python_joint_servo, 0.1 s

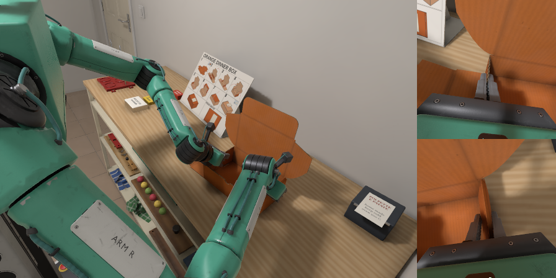R joints 33 35 -45 95 35 -65 24, 666 -210 865, 51 17 -84, 30 -95 -2, 22. L joints 63 12 -106 91 7 -92 114, 619 14 874, 81 24 -53, 29 -96 0, 2. Torso joints 734. Base. Camera 209 -625 1474, 38 73 -57, 90 -43 5
right.servo_j([0.571, 0.611, -0.787, 1.654, 0.609, -1.137, 0.421])
right.gripper.move(0.022)
left.servo_j([1.105, 0.201, -1.843, 1.596, 0.120, -1.610, 1.982])
left.gripper.move(0.002)
torso.move(0.734)
base.move(0.000, 0.000, 0.000)

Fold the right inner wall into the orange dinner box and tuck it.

right.servo_j([0.548, 0.610, -0.785, 1.643, 0.551, -1.080, 0.439])
right.gripper.move(0.009)
left.servo_j([1.092, 0.187, -1.874, 1.570, 0.073, -1.619, 2.005])
left.gripper.move(0.003)
torso.move(0.732)
